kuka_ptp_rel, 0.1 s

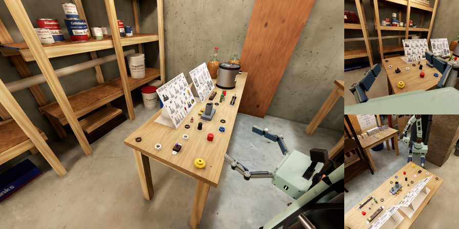R joints 90 3 10 145 70 96 12, 315 -122 291, 86 50 -7, 50 -81 29, 138. Torso joints 221. Base. Camera 8 127 617, 83 -7 -56, -8 -100 0

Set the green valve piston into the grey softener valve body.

PTP_REL {A1 0.05, A2 -0.03, A3 -0.04, A4 0.02, A5 -0.06, A6 0.08, A7 -0.03}
SET_base({forward -1.2, left -16.7, turn_left 1.23})
